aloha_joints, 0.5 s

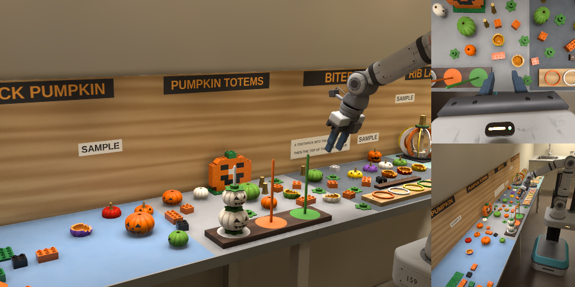R joints 87 -9 127 0 39 0, 84 -408 1009, 3 -39 -92, -100 -5 -1, 38. Torso joints 385. Base. Camera 1152 578 1334, -52 -82 -22, -84 54 1
[1.515, -0.152, 2.215, 0.005, 0.674, 0.007, 0.35, 0.385, 0.000, 0.000, 0.000]

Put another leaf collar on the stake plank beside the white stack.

[1.778, 0.095, 2.110, 0.312, 0.477, -0.550, 0.35, 0.385, 0.000, 0.000, 0.000]
